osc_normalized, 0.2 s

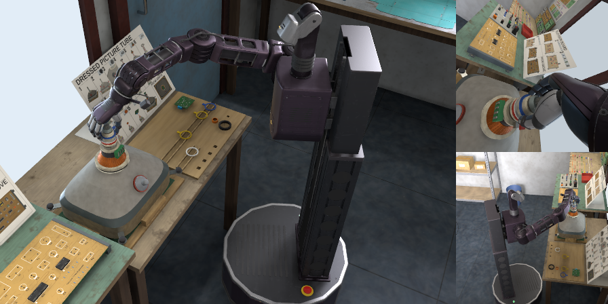R 612 159 1005, 8 -6 -99, 80 60 3, 41, tips 12 11 104, 17 64 105, 3 65 106, -10 68 102, -23 61 92. Base. Camera 255 1304 2067, 0 -72 -70, -100 -3 3

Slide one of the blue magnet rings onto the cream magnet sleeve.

[0.000, 0.000, -0.061, 0.000, 0.000, 0.000, 0.34, 0.000, 0.000, 0.000, 0.000, 0.000, 0.000, 0.000, 0.000, 0.000, 0.000, 0.000, 0.000, 0.000, 0.000, 0.000, 0.000, 0.000, 0.000]
